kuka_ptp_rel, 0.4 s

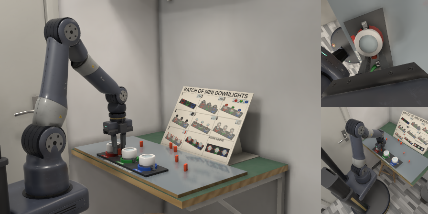R joints 1 21 109 0 50 -76, 401 -7 48, 0 0 -100, 97 -26 0, 26. Torso joints 425. Base. Camera -649 -1051 453, 78 61 -16, 61 -79 -3

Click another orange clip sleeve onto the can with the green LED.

PTP_REL {A1 0.98, A2 -4.01, A3 -4.74, A4 -0.01, A5 8.75, A6 0.49}
GRIP(30.3)
